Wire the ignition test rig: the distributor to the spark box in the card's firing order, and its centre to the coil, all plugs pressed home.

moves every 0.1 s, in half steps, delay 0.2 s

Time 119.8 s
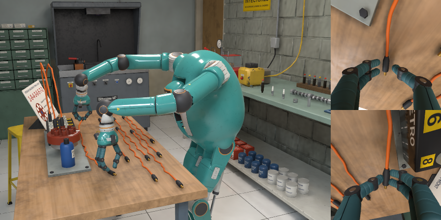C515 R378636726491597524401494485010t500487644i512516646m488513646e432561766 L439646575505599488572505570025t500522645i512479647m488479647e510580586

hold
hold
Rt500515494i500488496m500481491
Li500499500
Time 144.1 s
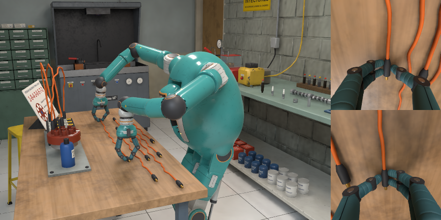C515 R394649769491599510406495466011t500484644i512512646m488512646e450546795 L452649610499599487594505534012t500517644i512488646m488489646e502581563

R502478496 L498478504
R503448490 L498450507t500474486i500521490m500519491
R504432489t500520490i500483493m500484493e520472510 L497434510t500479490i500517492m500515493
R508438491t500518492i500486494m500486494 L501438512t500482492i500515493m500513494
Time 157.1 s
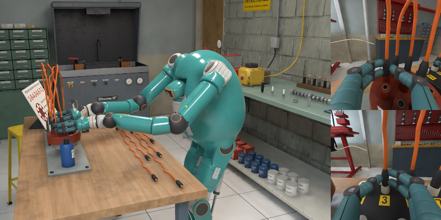C515 R352623674410513458458498591010t500485645i512513647m488512646e458620751 L376616620401511499500503600011t500516645i512487646m488488646e507609606

R500506500t500497500i500503500m500503500
Lm500498500
Rt500499500i500504500m500504500 Lt500499500i500497500m500497500
Rm500504500 Lt500501500i500497500m500497500
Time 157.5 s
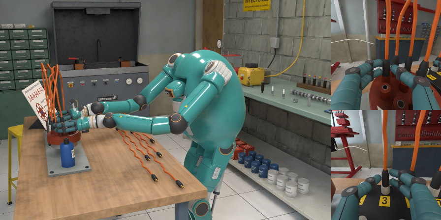C515 R352623674410513458458498591017t500481645i512516647m488515646e458619751 L375616621401511500500503600017t500519645i512484647m488485646e507609606

R512500506 L514500499i500497500
R531494515t500499501 L532494499t500502501m500498501
R551488525504498499500e513524555 L555488494498502497500
R565484534508496497500e510520574 L573484491495504494500
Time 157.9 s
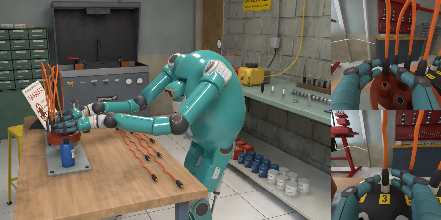C515 R354622674410513458458498591021t500480645i512519647m488519646e458620752 L378616620401511499500503600021t500520645i512481647m488482646e508610605

R563488535515490494500e499502583 L577488480490510487500
R552494534523484491500 L570494470484516482500
R544498532528480487500 L565500464482518476500
R541502532531478485500 L563506461481518474500
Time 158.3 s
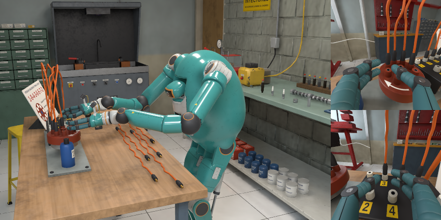C515 R367619682413520455453492588022t500479646i512519647m488519646e460624766 L393613617402518504505508600023t500521646i512481647m488481647e519605593

R541500532532478486500 L563502458481518474500
R541500532529480486500e472442563 L565504460481518474500
R542498533529480486500e474438559 L563502458480518473500
R541498532529480486500e477440549 L562502459481518471500
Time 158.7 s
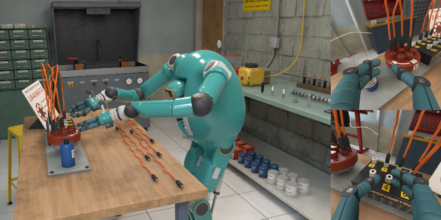C515 R377620688423538449439479576022t500480646i512519647m488519646e454615782 L407614609408537512520520596023t500521646i512481647m488481647e529582578

R537498527528482487500 L556500461484516475500
R531498525524484489500 L549502466485514479500
R528498521522484489500 L545502469487512482500e512426509
R528500521522486489500 L545504469486512481500e516454505
